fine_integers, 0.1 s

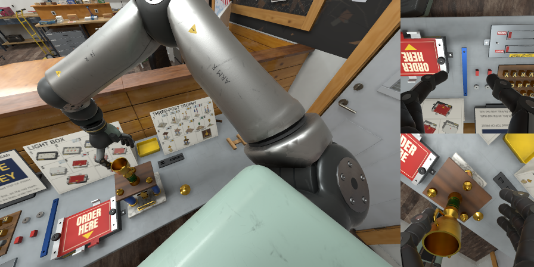R 552 20 328, 0 0 -100, 54 -84 0, 91, tips 0 -56 145, 23 53 147, 0 53 146, -23 52 147. L 513 500 262, 0 0 -100, 33 94 0, 55, tips 0 37 144, 23 -102 129, 0 -36 147, -23 -103 129. Base. Camera 116 -46 785, 51 -42 -75, -63 -77 0
55158,2002,32778,-30097,-8866,10,9111,0,-5570,14501,2303,5261,14686,0,5311,14634,-2303,5239,14677,51297,50006,26165,-5300,-30922,49,5540,0,3727,14450,2303,-10212,12928,0,-3583,14669,-2303,-10300,12863,0,0,0

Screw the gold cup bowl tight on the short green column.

54463,2809,32889,-30063,-8999,31,8510,0,-5486,14502,2303,4861,14686,0,4711,14634,-2303,4739,14677,51312,49969,26170,-5303,-30927,42,5572,0,3771,14455,2303,-10140,12977,0,-3631,14672,-2303,-10241,12895,6,-7,-3
